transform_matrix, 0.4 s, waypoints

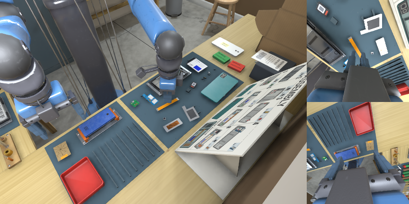R 448 -207 171, 0 0 -100, 0 -100 0, 94. L 466 128 60, 0 0 -100, 76 -65 0, 18. Base. Camera 795 -123 581, -52 30 -80, 55 84 -4
right matrix: 1.000 0.000 0.000 0.448 0.000 -1.000 -0.001 -0.207 0.000 0.001 -1.000 0.171; gripper: 0.094
left matrix: 0.649 0.761 -0.003 0.466 0.761 -0.649 0.003 0.128 0.000 -0.004 -1.000 0.060; gripper: 0.018
base: 0.000 0.000 0.000

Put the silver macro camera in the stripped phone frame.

right matrix: 1.000 0.000 0.000 0.448 0.000 -1.000 0.000 -0.206 0.000 0.000 -1.000 0.171
left matrix: 0.474 0.880 -0.002 0.506 0.880 -0.474 0.001 0.086 0.000 -0.002 -1.000 0.038
